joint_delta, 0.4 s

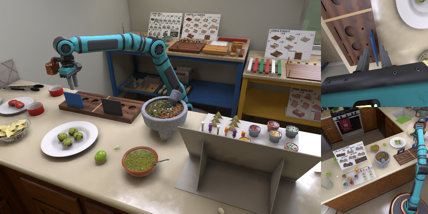R joints 12 18 63 0 98 55, 813 -159 175, 1 -1 -100, 92 39 0, 25. Base. Camera 1301 983 738, -60 -59 -54, -68 73 -5

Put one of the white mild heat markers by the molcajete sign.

R411450554486489538500 B500500500
